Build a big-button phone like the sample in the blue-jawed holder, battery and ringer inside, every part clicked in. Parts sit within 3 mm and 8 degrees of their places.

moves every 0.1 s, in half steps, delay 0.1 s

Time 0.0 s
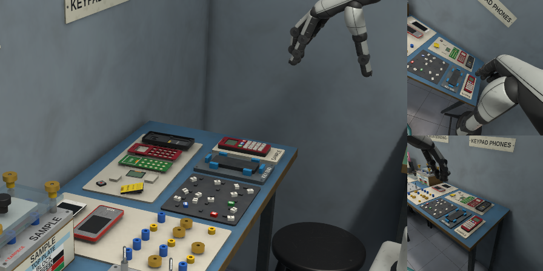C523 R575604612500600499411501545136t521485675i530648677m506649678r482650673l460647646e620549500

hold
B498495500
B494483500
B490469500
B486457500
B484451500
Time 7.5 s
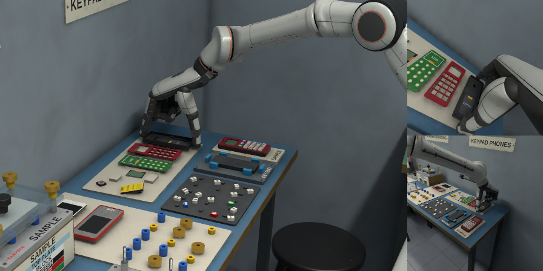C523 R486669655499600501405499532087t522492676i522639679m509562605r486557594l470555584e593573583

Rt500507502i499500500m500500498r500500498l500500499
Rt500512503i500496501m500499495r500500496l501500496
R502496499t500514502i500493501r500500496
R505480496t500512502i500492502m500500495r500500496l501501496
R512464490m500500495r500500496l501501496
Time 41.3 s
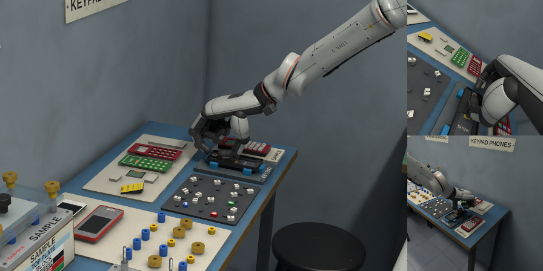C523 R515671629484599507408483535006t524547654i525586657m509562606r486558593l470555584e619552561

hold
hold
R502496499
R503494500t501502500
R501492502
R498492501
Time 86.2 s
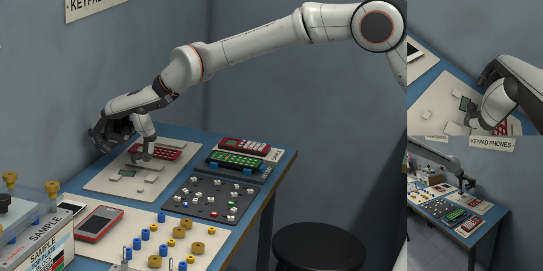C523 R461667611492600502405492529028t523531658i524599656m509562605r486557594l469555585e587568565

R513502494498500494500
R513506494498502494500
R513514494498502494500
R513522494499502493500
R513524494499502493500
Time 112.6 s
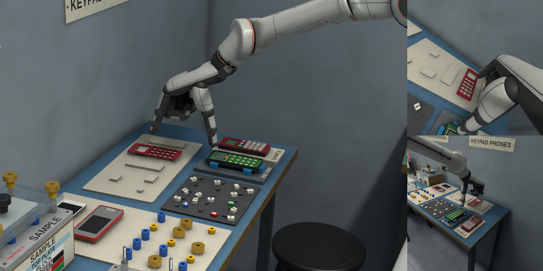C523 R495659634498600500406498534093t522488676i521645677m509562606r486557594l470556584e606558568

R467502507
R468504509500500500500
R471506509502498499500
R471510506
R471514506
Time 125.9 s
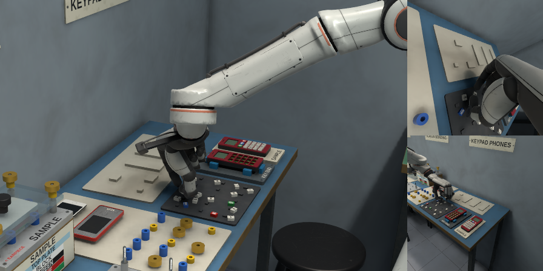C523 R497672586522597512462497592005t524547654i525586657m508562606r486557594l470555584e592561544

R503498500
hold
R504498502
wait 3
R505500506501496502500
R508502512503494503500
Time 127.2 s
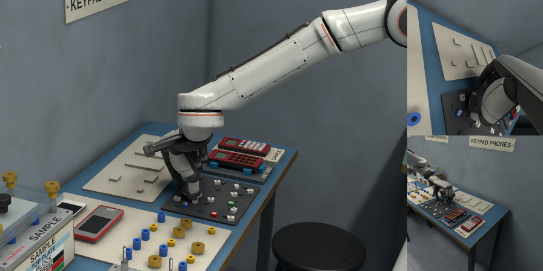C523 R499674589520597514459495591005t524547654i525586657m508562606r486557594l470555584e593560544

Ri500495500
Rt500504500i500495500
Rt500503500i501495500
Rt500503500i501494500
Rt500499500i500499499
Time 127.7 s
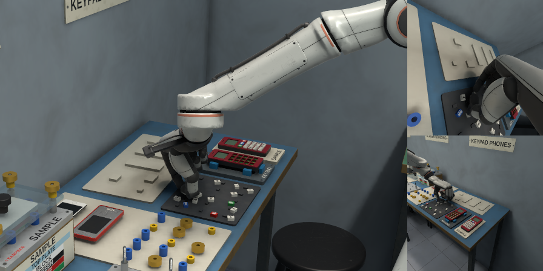C523 R498674589520597515459495591000t524552655i526580658m508562605r486557594l470555584e593560545

Rt500501498i500497497m500500499r500500498l500501499
R506496500t500503498i500496497m501500495r500500496l500500496
R510474505500494500500r500500496l501500496
R516452513498486501500m500500495r500500496l501501496
R524448522497474505500t500502500i500498500m500500495r499500496l501501496
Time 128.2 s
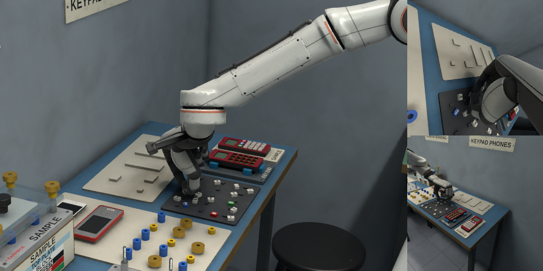C523 R499671589520597515456495589000t524554653i526576655m509562601r486557590l470555581e595559545

R530460527494462505500t500503502i500497502m499500505r499500504l500500505
R521478519495470504500t500503501l500499506
R509492508t500504501
Rt500502499i500498499m500501502l500500501
Rt501503498i501496497m500501497r500501497l500501497
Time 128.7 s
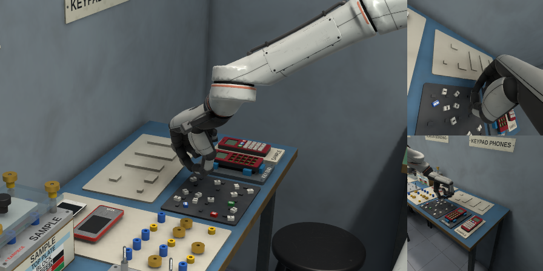C523 R504664594514598516438496578000t524557655i526575658m509561604r486557594l470555585e609552546

R503498500i501496498m500500497r500500497l501500497
R500498497497506503500t500501499i500499499r500500497l501500498
R498498494494514508500t500496500i499505500m500500501r500500501l501500501
R492498488488526513500t500491500i499511500m500500503r500500503l500500503
R487502482484536519500t500491500i499511500
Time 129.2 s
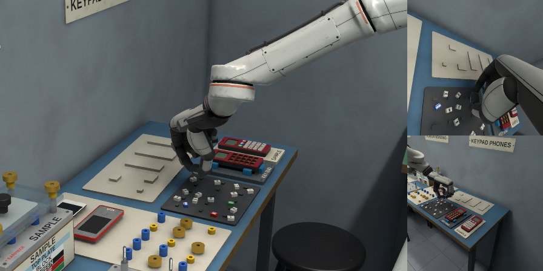C523 R502664592510599509447497585000t525553654i526579657m509562603r486557592l470556583e609553546

R486512480486534517500i499507500m500500503
R489526481490526513500
R493530485494514508500m500500501
R494528490498506504500
R498518494
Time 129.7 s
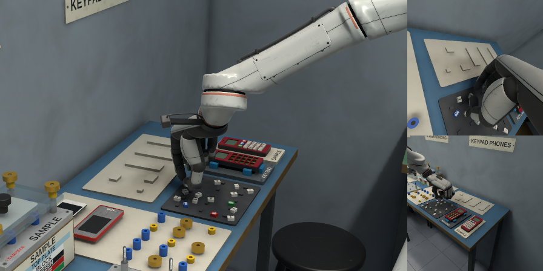C523 R499670587500600500466500594005t524547654i525586657m509562606r486557594l469556585e605554546

hold
hold
R504502505
R505506509500502500500
R506510510
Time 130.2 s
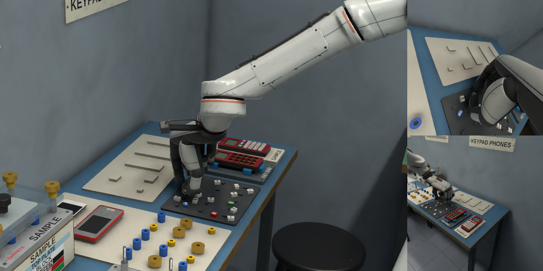C523 R498672587500600500466500594005t524547654i525586657m509562606r486557594l469556585e603555546

R505510509
R504508505
Rt500503500i500497500
R501500502t500505500i500495500
Rt500505500
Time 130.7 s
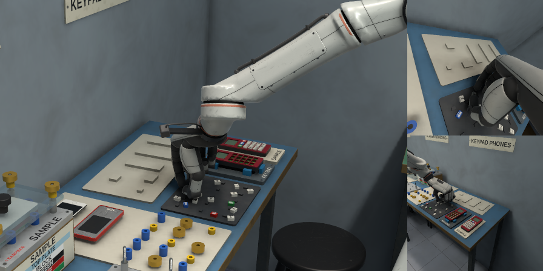C523 R499675588500600500467500594002t524550654i525584657m509561606r486557594l469556585e602556546

R503498500i501495500
Rt500503500i501495500
Rt500498500i500499500
Rt500501499i500498498m500500498r500500499l501500499
Rt500502498i500497497m500499495r500500496l501500496
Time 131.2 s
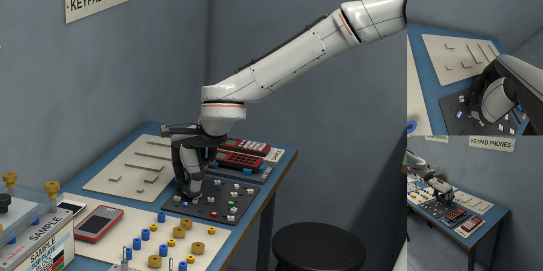C523 R499675588500600501467500594000t524551655i526581657m509561605r486557594l470556585e602556546

R503494500t501505498i501495498
R508476506498496501500m500500495r500500496l501501496
R514456514498490501500m500500495r500500496l501501496
R521448522500476500500r500501496
R526454525498464501500m500500496r500501496l500501497
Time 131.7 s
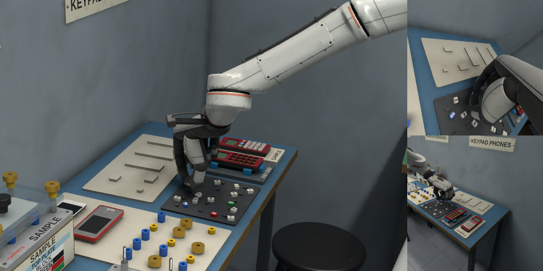C523 R501668590500600500461500592000t525551655i526580657m509561598r486557587l470557578e606554547

R530470529500454503500m500501496r500501496l500501497
R530488529500450503500
R525496523497456503500m500501497r499501498l500501498
R518494519497466503500m500502498r499502498
R517494517500470503500
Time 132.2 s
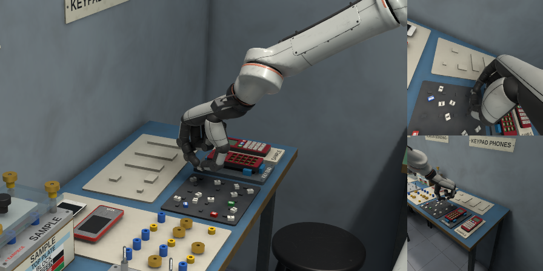C523 R507663597499600498425500567000t525551655i526580657m509563592r486558582l469558574e621549548

R516496516500472503500
R516498516498474501500
R514496514498476501500
R513496512498476501500
R513496512498476501500
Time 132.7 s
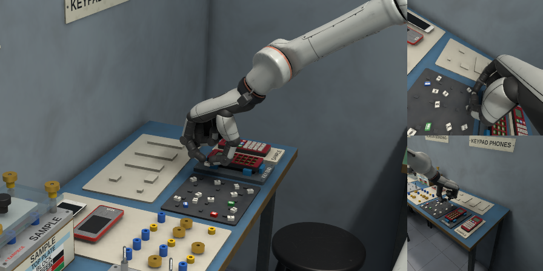C523 R511663601498600497412500548000t525551655i526580657m509564591r485559582l469559574e624549549

R514498514498474501500
R516498516500472503500
R516496516500472503500
R516496513498472501500
R519498516498466501500
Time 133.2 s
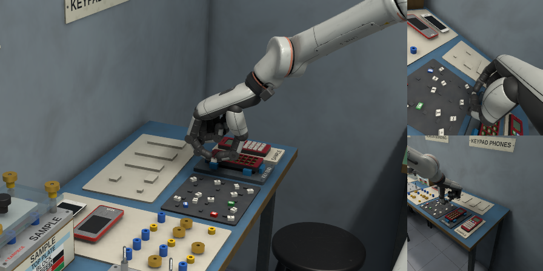C523 R514662605497600496403498524000t525551655i526580657m509564591r485559582l469559574e624549552

R522500523498456501500
R525498529497450500500
R527502529497448500500
R530504529497444500500
R530506529496444498500
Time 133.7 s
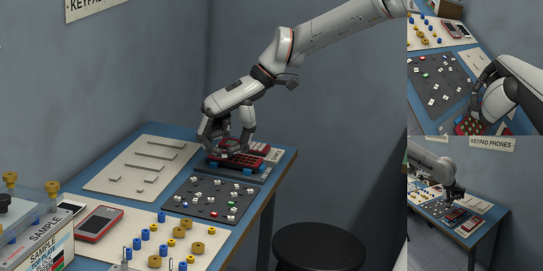C523 R520662611498600494402497480000t525551655i526580657m509564591r485559582l469559574e620551561

R530506529495444497500
R530506529495444497500
R530506529497444497500
R529506528497444497500
R528506526496448495500
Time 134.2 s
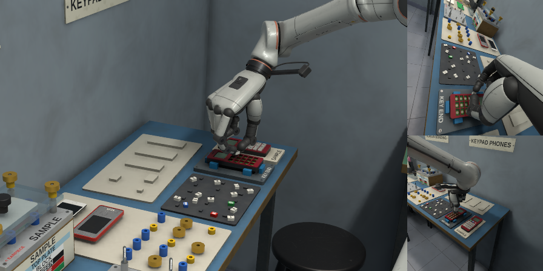C523 R529663620502600492430496429000t525551655i526580657m509564591r485559582l469559574e608562579

R526510525498454494500
R521514519498462494500
R516516513499470496500
R512512508499480496500
R507506502
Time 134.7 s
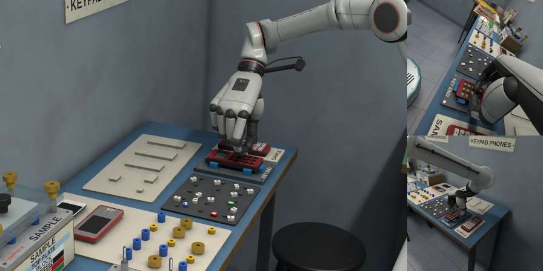C523 R533666625506599491455495411000t525551655i526580657m509564591r485559582l469559574e603569587

hold
hold
hold
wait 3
R500500497
hold
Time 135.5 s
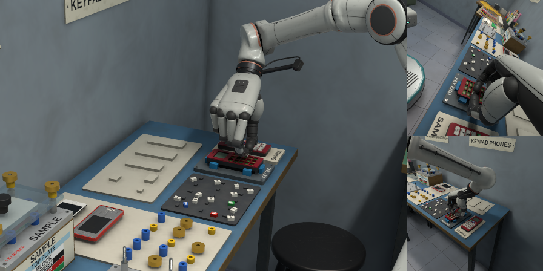C523 R534667625508599491456496410000t525551655i526580657m509564591r485559582l469559574e601571588

R502498499
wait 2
R500500500500504500500
R499502498500508500500
R500502497
R502502499
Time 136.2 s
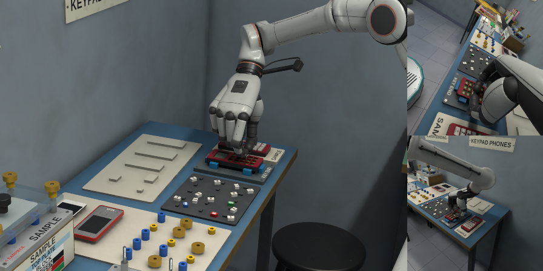C523 R533667625508599491453496412000t525551655i526580657m509564591r485559582l469559574e601571588

R500502500501500502500
R500502500
R502500499504500507500
R504500499506502513500
R504498499506502510500
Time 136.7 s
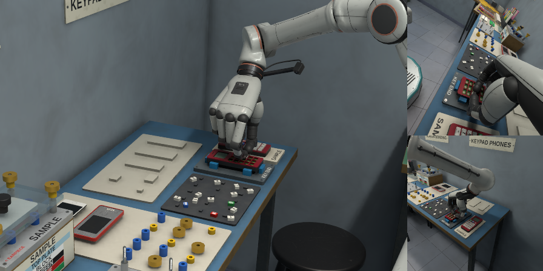C523 R533668625506600492453496412000t525551655i526580657m509564591r485559582l469559574e602570587

hold
hold
Rt500504498i500496498
Rt500501499i500499499
Rt500499500i500501500
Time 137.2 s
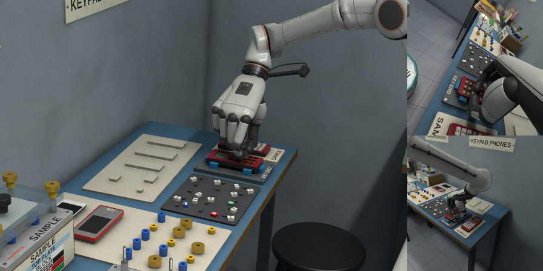C523 R533668625501600495452496412000t525551655i526580657m509564591r485559582l469559574e604568586

hold
Rt500497500i500502500
Rt500495500i499506500m500499504r500499503l500499502
Rt500497500m500499508r500500505l501497504
Rm500500509r500499505l500499503
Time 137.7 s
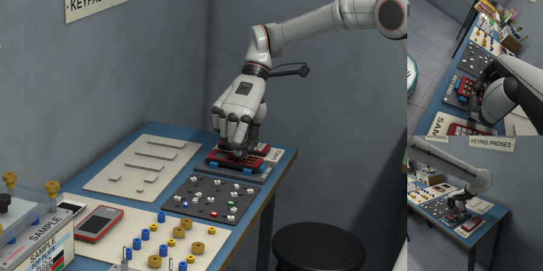C523 R533668625501600495452496412004t524548655i526583657m509563592r486559582l469558575e604568586

Ri500500499m500500508l501497505
Rm500499505r500500503l501498504
R502496499m499499504r500500503l501498504
R501492502506498500500r500500503
R502490506510498502500r500500503l501501502
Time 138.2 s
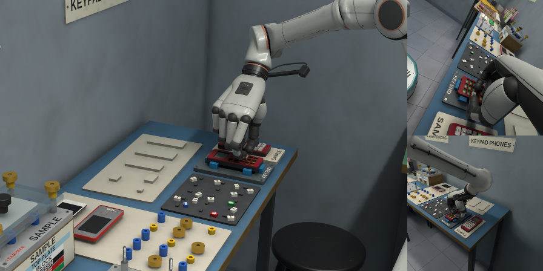C523 R533668625501600495452496412006t524547655i525586656m509562604r486558589l470554582e604568586

R503492513508500501500r500500503
R505498522l500501502
R504504517r500499502
R502510506l500500501
R500510500m500500501
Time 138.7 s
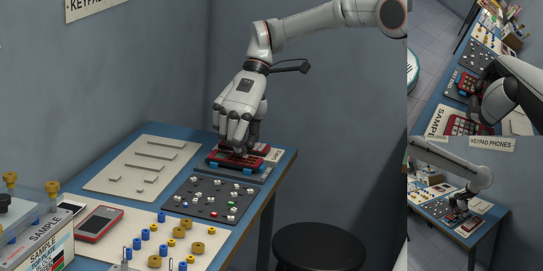C523 R534668629501600500453500412006t524547655i525586656m509562605r486558593l469555584e605567586

R502508499
R502508499
R503506500i499501502
R503496500
R503488500i499502503
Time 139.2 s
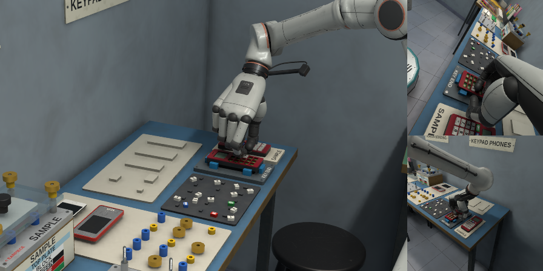C523 R533669629501600499453500412005t524547655i526585655m509561605r486557594l469555585e604568586

R502488499501500502500
R502492499
Ri500499499
hold
R500498497
R490490488500508500500
